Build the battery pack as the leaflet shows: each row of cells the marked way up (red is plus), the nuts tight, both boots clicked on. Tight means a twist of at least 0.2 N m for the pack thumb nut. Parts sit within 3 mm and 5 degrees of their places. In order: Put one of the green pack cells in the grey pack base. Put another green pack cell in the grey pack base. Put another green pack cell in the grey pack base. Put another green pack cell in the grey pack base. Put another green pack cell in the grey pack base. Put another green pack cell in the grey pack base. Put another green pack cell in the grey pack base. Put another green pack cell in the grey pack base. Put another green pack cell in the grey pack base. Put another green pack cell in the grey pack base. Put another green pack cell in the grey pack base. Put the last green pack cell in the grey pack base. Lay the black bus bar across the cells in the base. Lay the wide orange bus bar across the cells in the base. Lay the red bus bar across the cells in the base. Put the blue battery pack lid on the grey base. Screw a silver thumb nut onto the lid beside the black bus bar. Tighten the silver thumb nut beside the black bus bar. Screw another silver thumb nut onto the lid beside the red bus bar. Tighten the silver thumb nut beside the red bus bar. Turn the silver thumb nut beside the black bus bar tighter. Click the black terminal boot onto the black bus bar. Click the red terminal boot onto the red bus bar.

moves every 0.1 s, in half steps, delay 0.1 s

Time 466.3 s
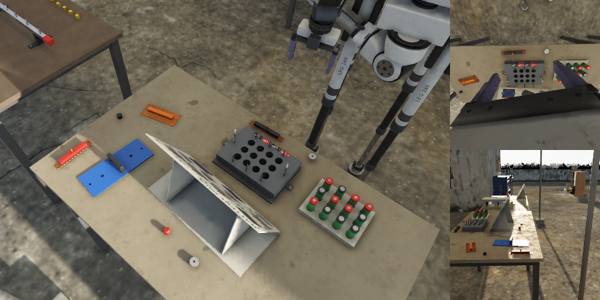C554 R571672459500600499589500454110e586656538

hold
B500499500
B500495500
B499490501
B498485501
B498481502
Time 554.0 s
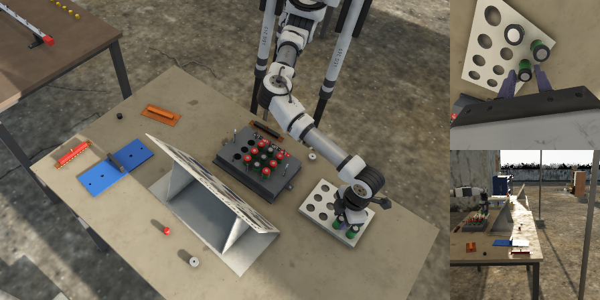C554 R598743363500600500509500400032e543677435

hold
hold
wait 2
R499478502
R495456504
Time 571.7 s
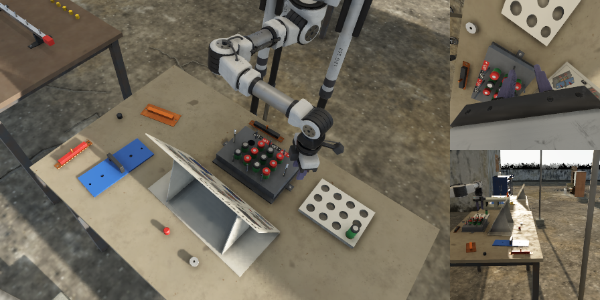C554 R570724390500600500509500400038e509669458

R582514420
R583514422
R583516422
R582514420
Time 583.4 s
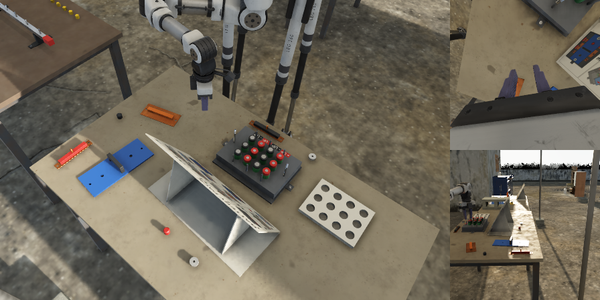C554 R486718461500600500509500400034e436671538

B499456500
B499458500
B500461499
B500464499
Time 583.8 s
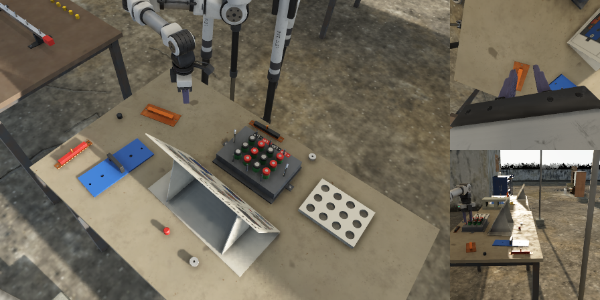C554 R470718469500600500509500400034e421671546

B500467500
B499471500
B499475500
B500479499
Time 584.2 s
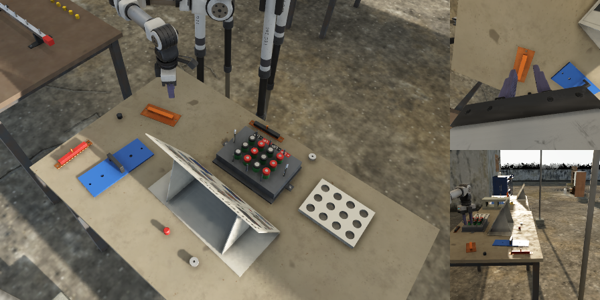C554 R459718474500600500508500400034e410671552

B500484500
B500489500
B500494500
hold
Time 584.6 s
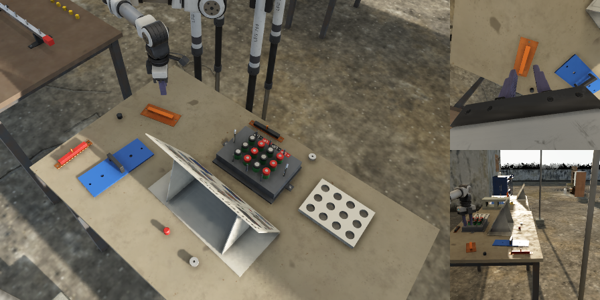C554 R453719477500600500508500400034e406671553

hold
hold
hold
hold
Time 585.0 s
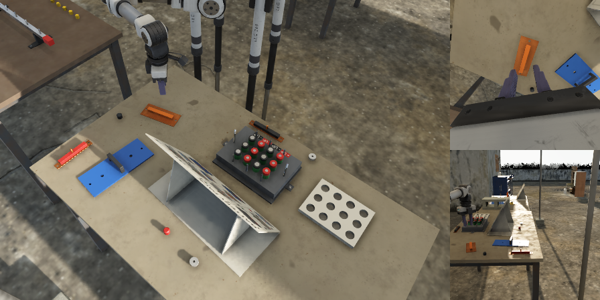C554 R453718477500600500508500400034e405671554

R525506495500504500503
R553512490500508500500
R581518485500512500500
R596522484500514500500
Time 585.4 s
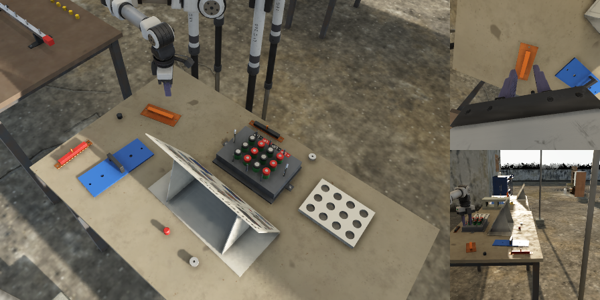C554 R462720475500600500503500400035e406670546

R607524482500518500497
R610526481500520500500
R609526480498524499500
R607524482498526499500
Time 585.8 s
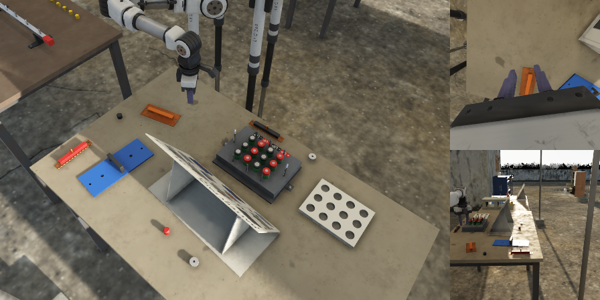C554 R484726472500600500490500401037e411668526

R609524480498530499505
R609524480500530500500
R609524480500532500500e564510396
R607524482498530499500e572508404
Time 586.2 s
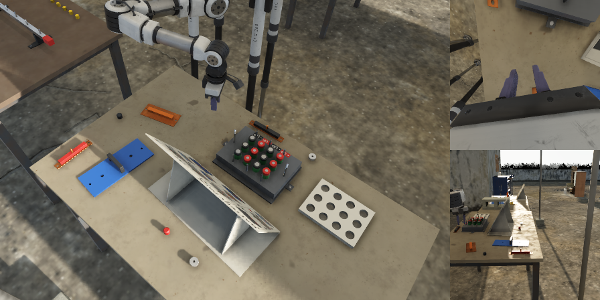C554 R503730469500600500472500404032e420668510

R609526480498530499500e578510408
R609524480498528499500
R609524480500524500500
R607524482498522499500
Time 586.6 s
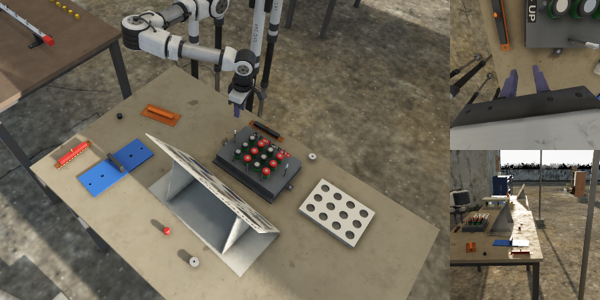C554 R525735465500600500453500412032e436670490

R606528481498520499500
R600530482498516499500
R573536485500512500500
R543540494498508499500
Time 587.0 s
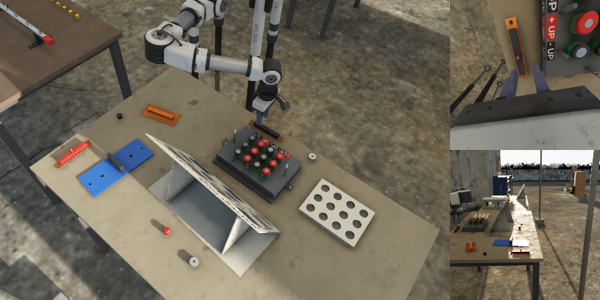C554 R546741461500600500442499419032e455672477

R517528497
hold
hold
hold
R501510503
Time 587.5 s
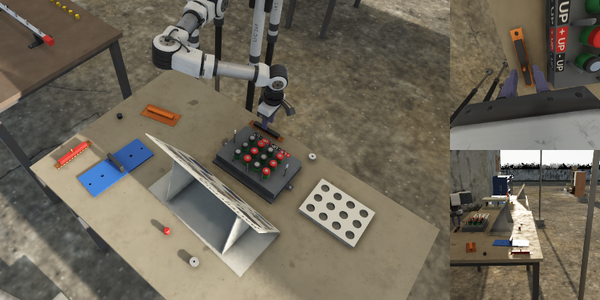C554 R550745461500600499440499420032e461675474

R503522502
R502532501
R500536500
R500530500
